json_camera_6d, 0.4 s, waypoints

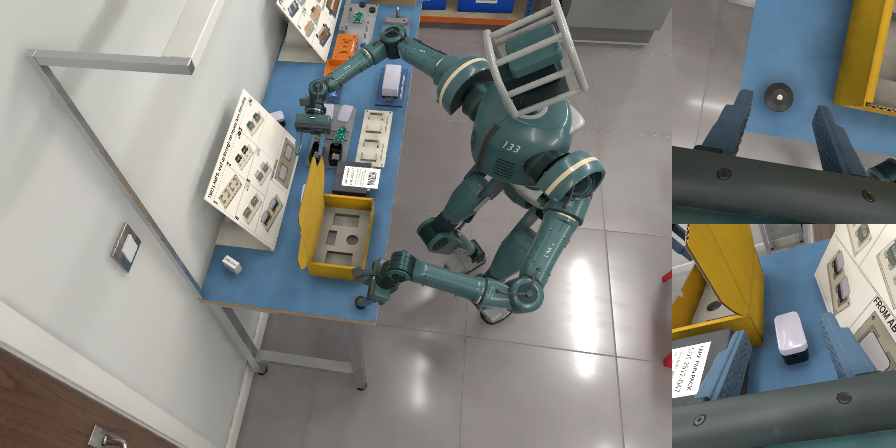R -86 -226 1733, -14 97 -21, -98 -11 16, 62. L 81 189 1521, -38 41 83, 19 -84 50, 54. Base. Camera 1480, -8 -52 -85
{"right": {"position": [-0.086, -0.226, 1.733], "rotation": [-0.132, -0.230, -0.964, -0.982, -0.105, 0.159], "gripper": 0.062}, "left": {"position": [0.081, 0.189, 1.521], "rotation": [-0.906, -0.345, -0.246, 0.186, -0.845, 0.502], "gripper": 0.054}, "base": [0.000, 0.000, 0.000]}

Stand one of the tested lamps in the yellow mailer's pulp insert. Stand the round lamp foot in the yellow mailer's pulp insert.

{"right": {"position": [-0.091, -0.148, 1.738], "rotation": [-0.119, 0.241, -0.963, -0.993, -0.030, 0.115], "gripper": 0.062}, "left": {"position": [0.081, 0.188, 1.520], "rotation": [-0.905, -0.345, -0.247, 0.186, -0.845, 0.501], "gripper": 0.054}, "base": [0.000, 0.000, 0.000]}
